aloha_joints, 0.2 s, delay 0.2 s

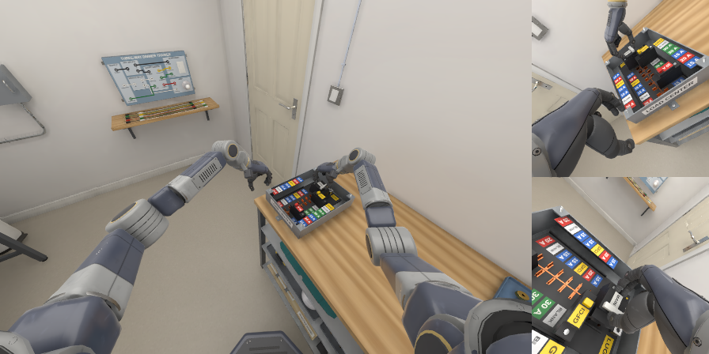R joints 24 58 -22 39 44 -67 -48, 687 -294 87, 1 -2 -100, 84 55 0, 36, tips 16 19 124, 23 71 125, 6 70 125, -11 43 56, -22 42 51. L joints 10 70 -64 48 77 -62 -33, 641 -6 138, 0 0 -100, -48 88 0, 53, tips 15 -13 124, 24 -80 125, 7 -81 126, -10 -41 66, -21 -39 59. Torso joints 657. Base. Head -3 43. Camera 118 -5 674, 73 -4 -68, -5 -100 0
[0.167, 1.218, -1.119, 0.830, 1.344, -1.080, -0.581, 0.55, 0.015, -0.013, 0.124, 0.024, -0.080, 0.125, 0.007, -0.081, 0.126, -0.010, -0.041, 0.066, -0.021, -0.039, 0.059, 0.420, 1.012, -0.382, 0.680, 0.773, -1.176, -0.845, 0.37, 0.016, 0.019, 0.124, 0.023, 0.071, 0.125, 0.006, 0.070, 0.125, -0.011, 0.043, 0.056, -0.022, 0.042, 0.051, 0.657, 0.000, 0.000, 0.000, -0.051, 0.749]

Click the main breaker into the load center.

[0.171, 1.217, -1.121, 0.838, 1.341, -1.080, -0.576, 0.55, 0.015, -0.012, 0.124, 0.024, -0.080, 0.125, 0.007, -0.081, 0.126, -0.010, -0.041, 0.065, -0.021, -0.039, 0.059, 0.428, 1.012, -0.381, 0.711, 0.770, -1.201, -0.830, 0.22, 0.018, 0.037, 0.121, 0.023, 0.063, 0.123, 0.006, 0.062, 0.123, -0.011, 0.043, 0.056, -0.022, 0.042, 0.051, 0.657, 0.000, 0.000, 0.000, -0.051, 0.749]
